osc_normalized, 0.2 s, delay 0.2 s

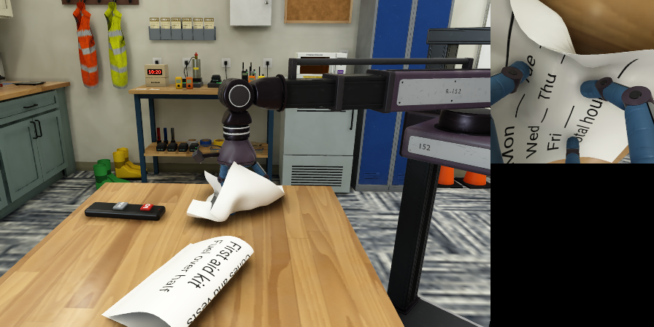R 621 -296 912, 1 4 -100, -82 -57 -3, 91, tips 0 -57 146, 15 10 143, -74 44 145. Camera 1149 288 1260, -65 -69 -31, -73 68 1

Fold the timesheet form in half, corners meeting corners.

[0.000, -0.001, 0.114, -0.007, 0.004, 0.000, -0.20, 0.000, 0.000, 0.000, 0.000, 0.000, 0.000, 0.000, 0.000, 0.000]
